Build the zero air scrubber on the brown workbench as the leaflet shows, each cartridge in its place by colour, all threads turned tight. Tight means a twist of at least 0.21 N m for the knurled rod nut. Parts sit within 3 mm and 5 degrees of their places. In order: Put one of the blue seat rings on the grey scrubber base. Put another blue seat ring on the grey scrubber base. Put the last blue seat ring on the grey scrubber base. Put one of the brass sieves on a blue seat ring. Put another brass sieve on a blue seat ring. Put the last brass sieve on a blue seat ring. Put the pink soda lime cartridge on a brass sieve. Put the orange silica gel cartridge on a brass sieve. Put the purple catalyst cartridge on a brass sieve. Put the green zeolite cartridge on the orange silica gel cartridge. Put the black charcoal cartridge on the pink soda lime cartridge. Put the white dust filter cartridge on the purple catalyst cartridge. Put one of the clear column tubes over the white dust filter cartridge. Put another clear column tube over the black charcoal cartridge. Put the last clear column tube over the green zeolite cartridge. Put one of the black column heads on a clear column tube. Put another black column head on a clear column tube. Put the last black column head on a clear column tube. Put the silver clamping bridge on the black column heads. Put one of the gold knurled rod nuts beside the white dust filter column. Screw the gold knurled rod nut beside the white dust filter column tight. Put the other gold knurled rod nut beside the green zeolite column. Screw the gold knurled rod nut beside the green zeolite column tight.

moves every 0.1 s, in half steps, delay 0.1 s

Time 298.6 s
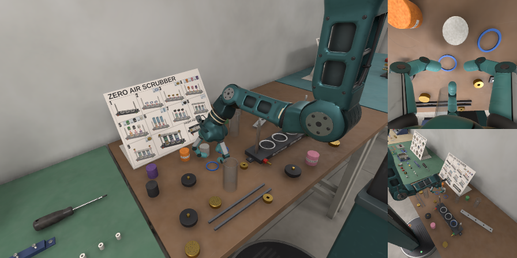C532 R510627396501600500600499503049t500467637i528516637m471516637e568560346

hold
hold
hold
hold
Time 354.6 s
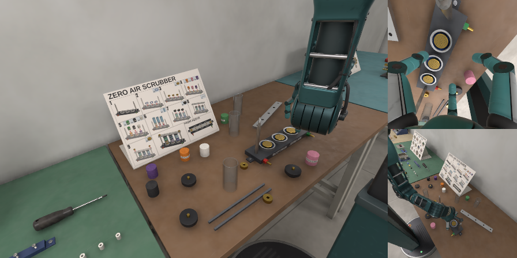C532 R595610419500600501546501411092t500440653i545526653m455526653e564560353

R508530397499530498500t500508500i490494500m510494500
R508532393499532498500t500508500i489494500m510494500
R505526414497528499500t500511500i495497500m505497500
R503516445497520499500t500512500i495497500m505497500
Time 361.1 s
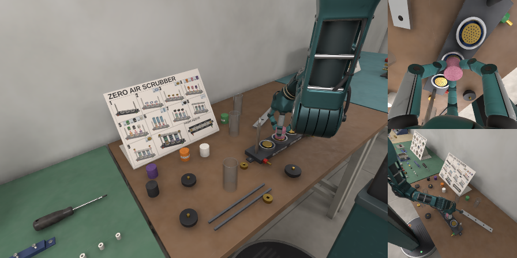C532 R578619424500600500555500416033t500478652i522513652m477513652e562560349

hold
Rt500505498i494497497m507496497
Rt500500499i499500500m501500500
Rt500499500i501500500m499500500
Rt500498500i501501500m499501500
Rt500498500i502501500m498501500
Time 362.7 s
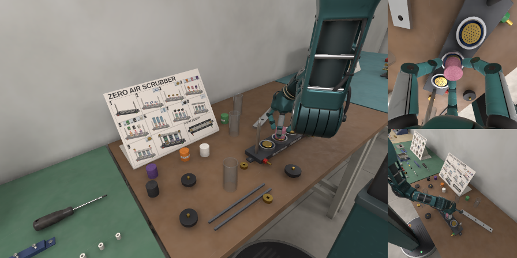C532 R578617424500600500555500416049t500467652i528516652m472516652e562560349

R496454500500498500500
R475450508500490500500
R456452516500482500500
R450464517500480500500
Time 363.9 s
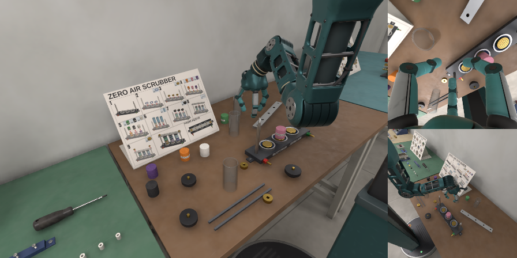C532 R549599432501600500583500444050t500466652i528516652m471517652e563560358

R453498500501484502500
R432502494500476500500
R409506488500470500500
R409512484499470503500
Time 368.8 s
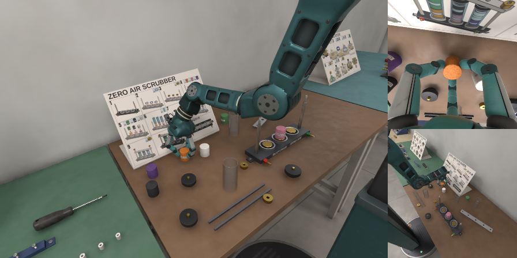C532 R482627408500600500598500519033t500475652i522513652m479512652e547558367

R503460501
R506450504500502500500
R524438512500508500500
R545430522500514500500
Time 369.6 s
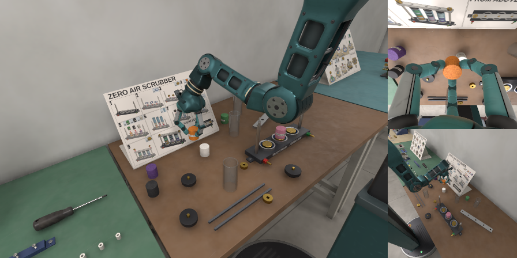C532 R495605414500600500600500505033t500475652i522513652m479512652e553559364

R559456524500520500500t500508497i490493495m510494495
R578444530500526500500t500506498i492495497m508495497
R581448526499526498500i491494497
R570458518499524498500t500508497i490493496m510494496
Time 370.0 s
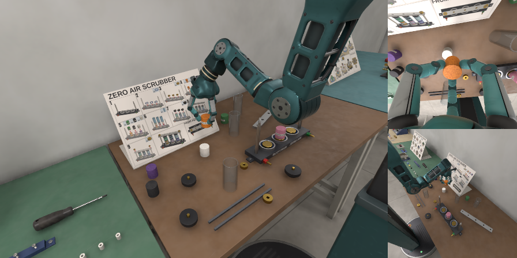C532 R510594419499600500599501487033t500475652i522513652m479512652e557560363

R551470512499518498500t500509497i488492495m512493495
R539478507501514497500t500509496i488492494
R553474507501520497500t500508497i490493495m510494496
R575468506499528498500t500506498i492494496m508495497
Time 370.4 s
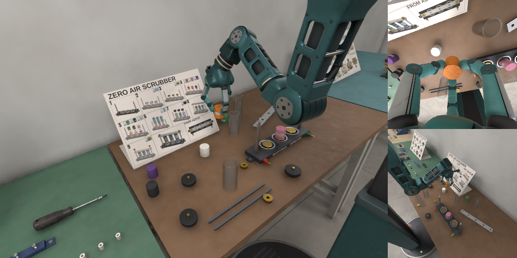C532 R519589421500600500597500476033t500475652i522513652m479512652e559560362

R582472503500528500500i491494496m509495496
R574480500500526500500t500508497i490493495m510494495
R556488496499520498500t500509497i489492495m512493495
R545492495499516498500t500510496i488492494
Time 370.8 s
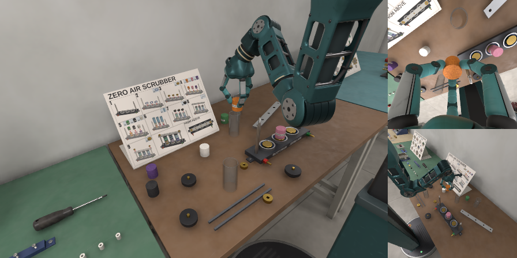C532 R536583422499600500590501456033t500475652i522513652m479512652e562560359

R559496488501524497500t500508497i490493495m510494496
R576498481501532497500t500506498i492494497m508495497
R570500480500528500500i492494496
R558504482500522500500t500508497i490493495m510494495
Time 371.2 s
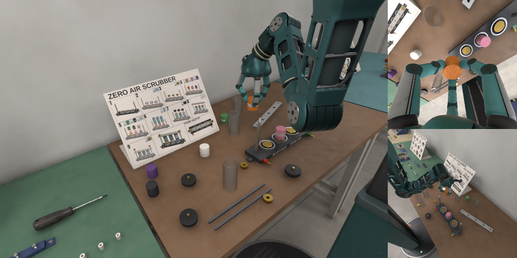C532 R550582419500600500580500440033t500475652i522513652m479512652e563560353

R545512483499520498500t500507497i491494496m509495496
R539524484499520498500t500508497i490493496m510494496
R536552486499518498500t500506498i492494497m508495497
R533584485499516498500i492494497
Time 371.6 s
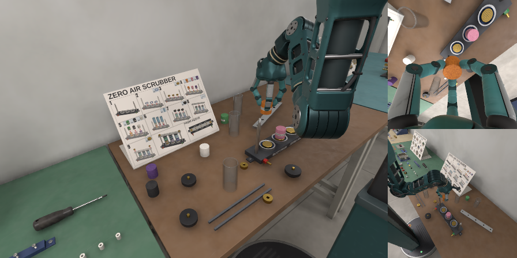C532 R560587415499600500570500428033t500475652i522513652m479512652e563560346

R521606489502510499500t500507497i491493496
R509610495t500508497i490493495m510494496
R502588499t500509496i489492494m511493494
R498560501i488491494m512493494
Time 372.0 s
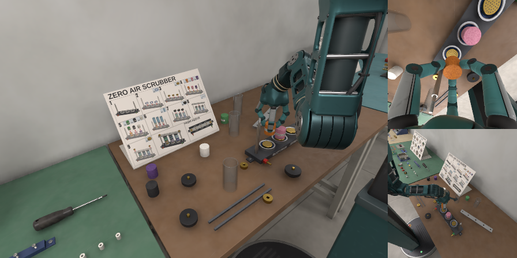C532 R564609413499600500565500424033t500475652i522513652m479512652e560559337

R498530501i488492494
Ri488492495
Rt500508497i490493495m509494496
Rt500506498i493494497m507495497
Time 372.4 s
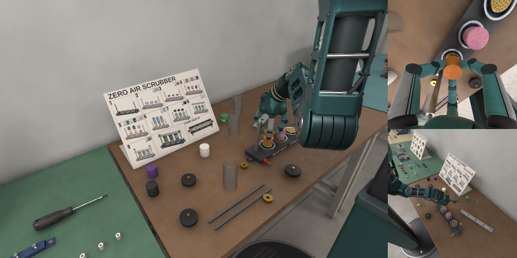C532 R563614413500600500565500424033t500475651i522513652m479512652e560559335

Ri492494497
Ri492494496
Ri492494496
Ri492493496
Ri492494497
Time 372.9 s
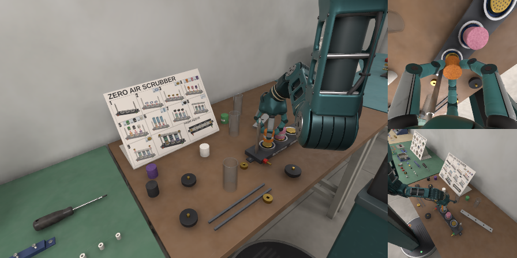C532 R563614413500600500565500424033t500475652i522513652m479512652e559559335

Ri492494497
R500502500i492493497
R497512499i492493496
R497520499i492493496
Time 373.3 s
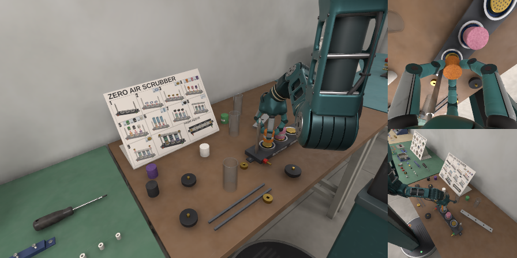C532 R563615413500600501565501424033t500475652i522513652m479512652e559559335

R499520498i492493496
R500516500i492493496
R500510500i492493496
Ri492493496
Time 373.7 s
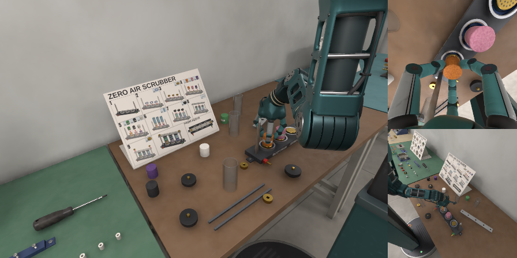C532 R563619413500600500565500424033t500475652i522513652m479512652e560559335

Ri493493496
Ri493493496
Rt500505499i494495498m506496498
Rt500502499i498498499m502499499
Rt500499500i501500500m499500500
Rt500499500m499501500
Rt500498500i501501500m499501500
Rt500498500i502501500m498501500
Rt500496500i504502500m497502500
Rm496502500
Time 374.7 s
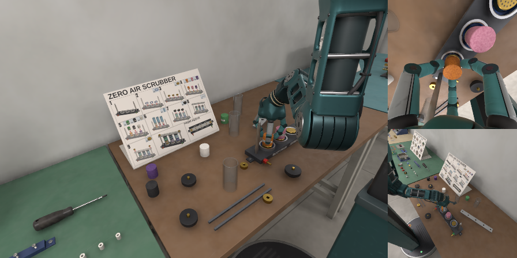C532 R563619413500600500565500424038t500472652i524514652m477513652e560559335

Rm496502500
Rt500499500
Rt500499500
hold
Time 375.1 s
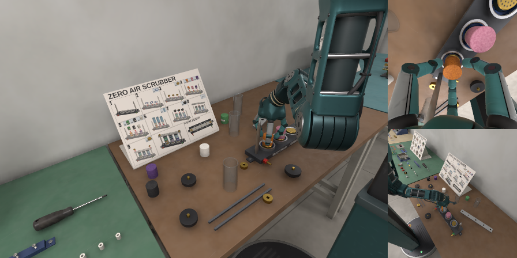C532 R563619413500600500565500424047t500468652i527516652m472516652e560559335

hold
R500488500t500498500i502501500m499501500
R500474500
R499458498
R499444498
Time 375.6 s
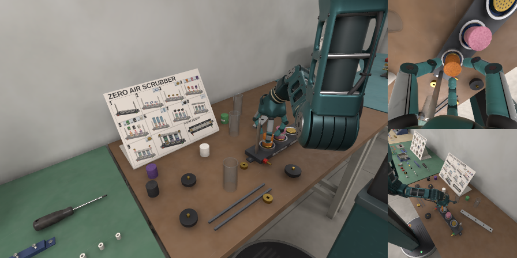C532 R563615413500600501565501424050t500467652i529517652m471517652e560559335

R500420500
R496398500497498499500
R480400497497490499500
R460418491500482500500
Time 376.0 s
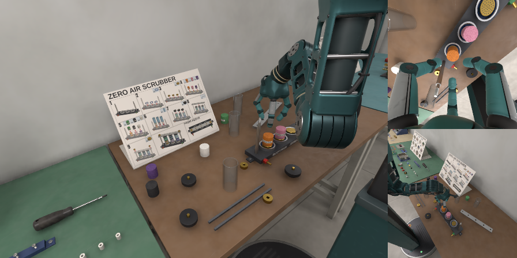C532 R562596413500600500567500425050t500466652i529517652m471517652e560559337

R431444484500468500500
R405464477498456501500
R388484474498448501500
R380498472498444501500
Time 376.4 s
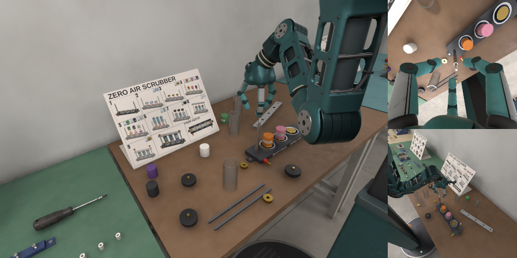C532 R545585409501600501584500446050t500466652i529517652m471517652e564560341

R374510470498446501500
R374518473499448503500
R375526472497452504500
R376532469497458504500
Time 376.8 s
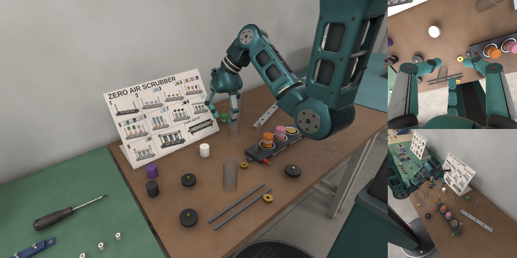C532 R519587403501600501599499483050t500466652i529517652m471517652e566560348

R377538471499464503500
R380546472499468503500
R383554473499472503500
R385558473500474504500
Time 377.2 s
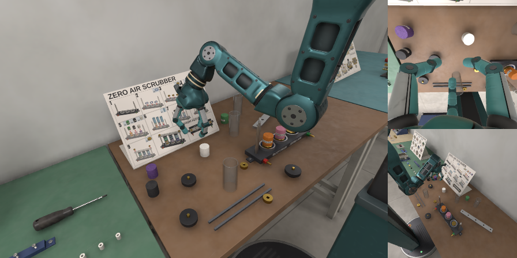C532 R492596396502600500600498509050t500466652i529517652m471517652e558560357

R388562474500478504500
R390564473499482503500
R395562475499484503500
R403556478500486504500
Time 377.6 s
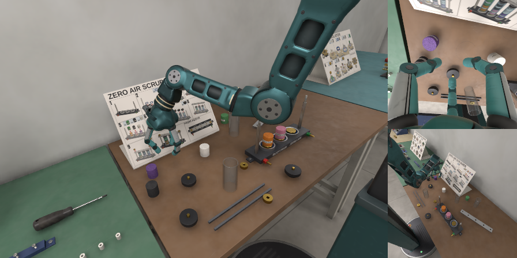C532 R468610390501600500597499525050t500466652i529517652m471517652e544558363

R428544483500490504500
R454528490501494502500
R478514496
hold
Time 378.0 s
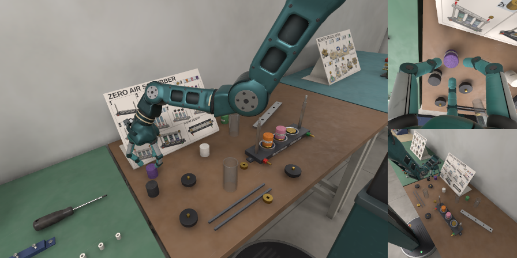C532 R454618387501600500595499531050t500466652i529517652m471517652e531553366

R500500500
hold
hold
hold
hold
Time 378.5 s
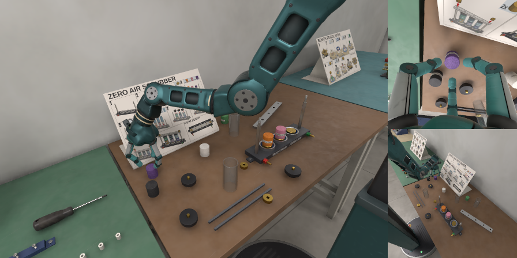C532 R454618387500600500595500531050t500466652i529517652m471517652e531553366

R500520500
R500538500
R498542501
R498538501
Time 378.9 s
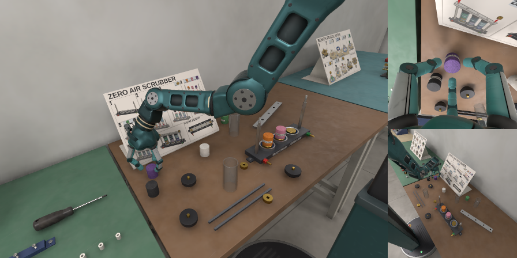C532 R454623387500600500595500531050t500466652i529517652m471517652e530552367

R500522500
hold
hold
R503500501
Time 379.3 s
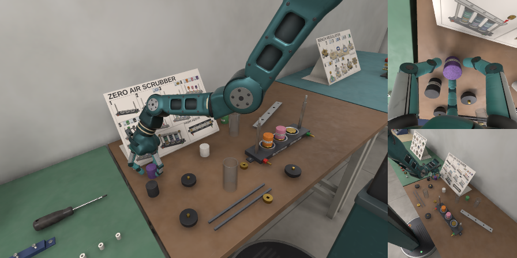C532 R454627387500600500595500531050t500466652i529517652m471517652e528551367

Rt500502500i499499500m502499500
Rt500504500i497498500m504498500
hold
Rt500504500i497498500m504498500
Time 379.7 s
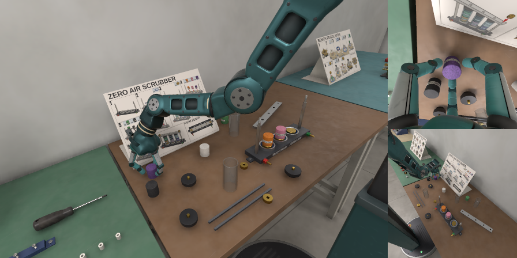C532 R454627387500600500595500531044t500470652i527515652m474515652e529552367

Rt500504500i497498500m504498500
Rt500504500i497498500m504498500
Rt500504500i497498500m504498500
Rt500504500i497498500m504498500
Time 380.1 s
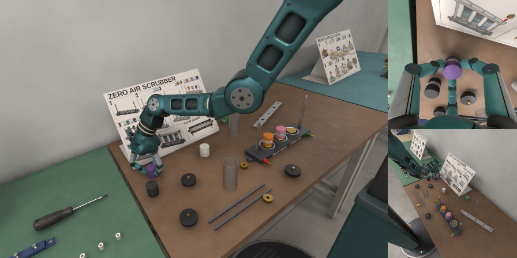C532 R454627387500600500595500531037t500474652i524514652m477513653e529552367

Rt500499500i497498500m500500499
Rt500503499i496498499m505497498
Rt500508497i491495496m511494495
hold
hold
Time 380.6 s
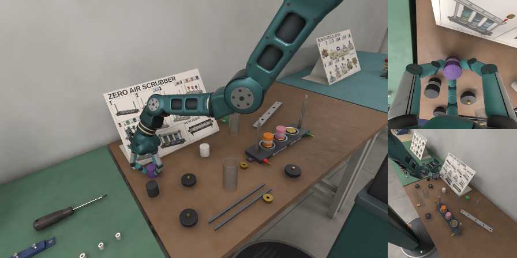C532 R454627387500600500595500531033t500475652i522513652m479512652e529552367

hold
R500488500
R500476500
R507474505
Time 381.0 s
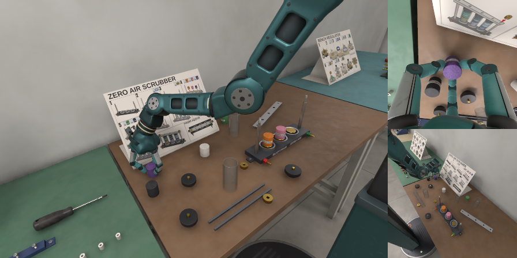C532 R454626387500600500595500531033t500475652i522513652m479512652e529552367

R519476511500504500500
R544474525500510500500
R570468540500514500500
R592462552500518500500
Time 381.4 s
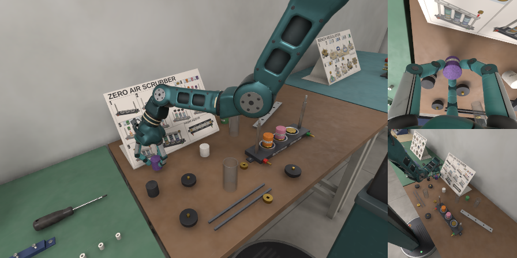C532 R461620391500600500596500527033t500475652i522513652m479512652e534554366

R602458558499522498500t500509496i490494495m511493495
R605458561499526498500t500510496i489493495m512492495
R605458561499528498500t500510496m513492494
R607460560499530498500m513492494
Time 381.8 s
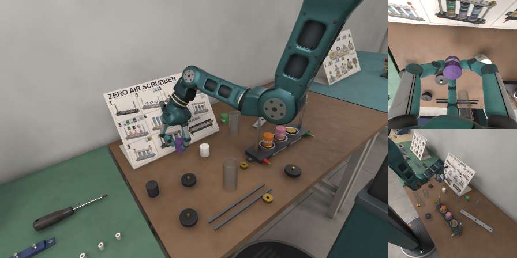C532 R483610404499600500600501509033t500475652i522513652m479512652e549558363

R608464557501530497500m513492494
R611466555501532497500i489493495m513492494
R615470553501536497500
R619476547501538497500
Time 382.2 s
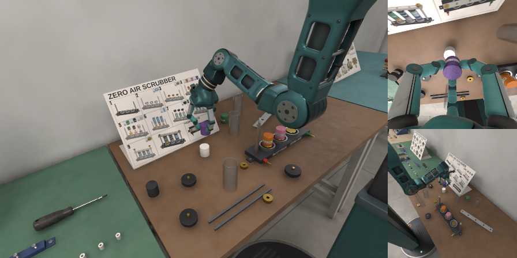C532 R507602416499600500599501485033t500475652i522513652m479512652e558560360

R620480542499538498500
R621484539499540498500
R624488535501542497500
R626494530501542497500
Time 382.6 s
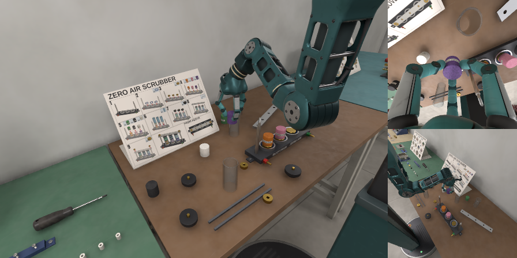C532 R534598425499600500590501457033t500475652i522513652m479512652e562560356

R625498526501542497500
R628502522501544497500
R629506519499544498500
R629508519499542498500
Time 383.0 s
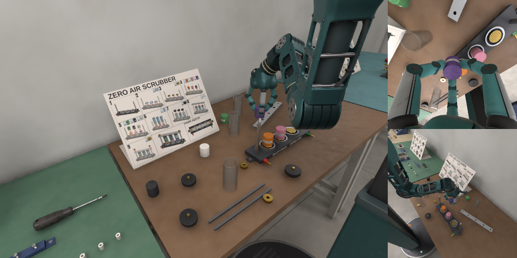C532 R561598430499600500571501430033t500475652i522513652m479512652e564560355

R626510518501538497500i489493495m512491494
R616520517501534497500i489493495m512491494
R601532513499530498500i489493495m512491494
R568544510499520498500i489493495m512491494
